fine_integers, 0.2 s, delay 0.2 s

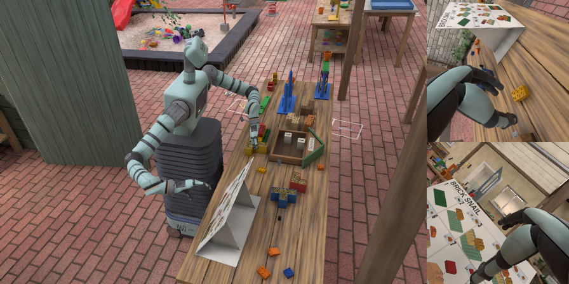R 298 -600 1003, 57 23 -79, 73 29 61, 81, tips 13 -10 103, 18 89 104, 3 90 105. L 435 -56 879, 24 3 -97, -13 99 0, 43, tips 13 -11 105, 20 -67 106, 6 -67 105. Base. Camera 694 -1442 1946, -28 75 -59, 95 30 -7
29795,-60010,100280,14987,22107,7581,8060,1264,-1042,10327,1781,8904,10426,341,8965,10527,43474,-5591,87906,-1924,28874,264,4319,1296,-1118,10492,2047,-6728,10568,574,-6665,10526,0,0,0

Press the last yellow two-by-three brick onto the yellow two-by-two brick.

29806,-60008,100278,14978,22105,7588,8060,1258,-1031,10331,1785,8896,10429,337,8960,10529,43964,-9823,84147,1720,27590,-384,4288,1282,-1123,10495,2042,-6723,10570,571,-6631,10528,11,-18,4
